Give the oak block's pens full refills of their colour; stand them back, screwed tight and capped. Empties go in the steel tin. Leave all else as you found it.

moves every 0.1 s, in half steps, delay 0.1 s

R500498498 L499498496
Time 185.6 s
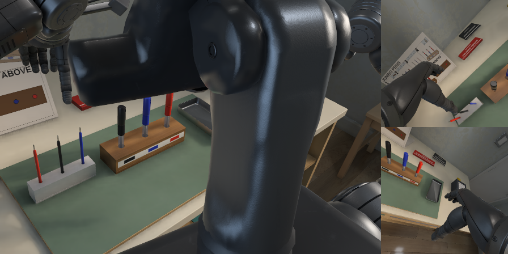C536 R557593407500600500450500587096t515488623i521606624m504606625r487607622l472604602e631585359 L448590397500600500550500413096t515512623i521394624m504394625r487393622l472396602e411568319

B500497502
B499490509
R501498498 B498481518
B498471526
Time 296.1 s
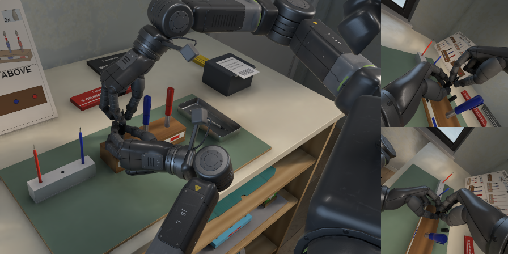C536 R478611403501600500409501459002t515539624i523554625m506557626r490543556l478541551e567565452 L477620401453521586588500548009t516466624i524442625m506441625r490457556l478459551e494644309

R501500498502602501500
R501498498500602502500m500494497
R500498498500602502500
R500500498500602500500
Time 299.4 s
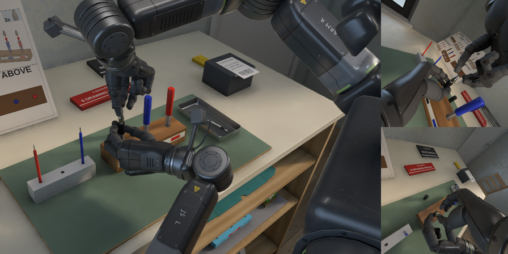C536 R477604402499600491521509597016t515530624i524561625m507563625r490541558l478540553e539542417 L477620401453521586588500548009t516465624i524441625m506442625r490457556l478459551e494644308

R504496499474380496500i500501501r500500503l501499504
R502498500477380491500r500500502l500500503
R502496500478382487500r500500502l500500502
R504498499482380484500r500500502
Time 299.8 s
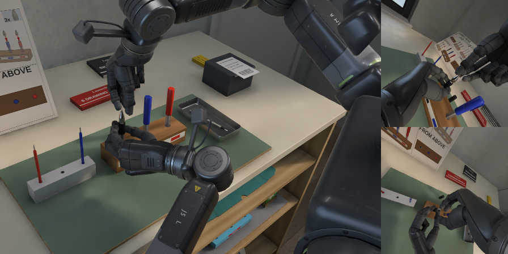C536 R479604402516596479443526578018t515530625i524563626m507563625r490541563l478539557e551545434 L477620401453521586588500548009t516465624i524441625m506441625r490457556l478459551e494644308

R504498501485378481500r500500502
R502498501490380478500r500500502l501500501
R502496501496380476500e466532488
R502496500502380475500i500499499
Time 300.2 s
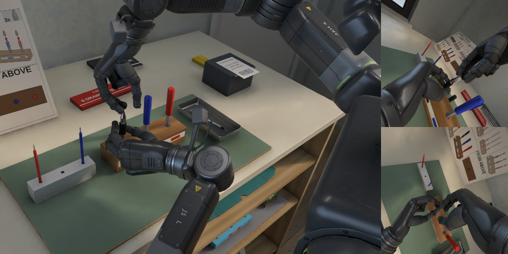C536 R480603403542591496410542508019t515530625i524564626m507563625r490541565l479539559e552555440 L478620401453521586588500548009t516466624i524442625m506442625r490457556l478459551e494644308

R502496500506380476500e455506462
R500498500511378477500
R502496500518378481500i499495499r500499500e463494458
R502498501519378485500i499493498
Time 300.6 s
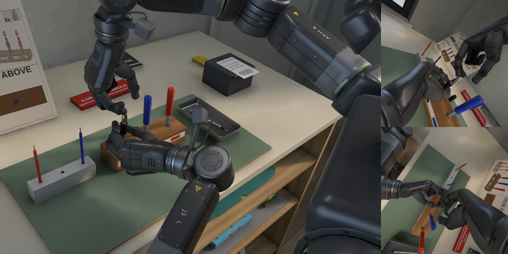C536 R479602404541583538440556443021t515530625i524569626m507563625r490541566l479539559e543557433 L478620401454521586588500547009t516466624i524443624m506442624r490457556l478459551e494644308

R503498505516378492500i499491498
R504498507507378496500i499489498e503502505
R501498504502380500500i500495499
R500496498500380500500i500501501
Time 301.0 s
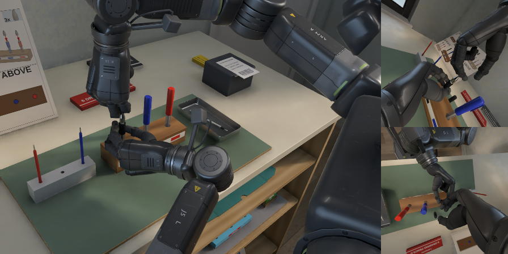C536 R477602406491577563511564424016t515530625i523560624m507563625r490540566l479539559e541557431 L477620401453521586588500548009t516466624i524442625m506442624r490457556l478459551e494644308

R499498496500380500500i501503501e516512523
R499500496500380500500i500503501
R499510496500380500500
R499522496500388500500i500501500m499501501e519528528
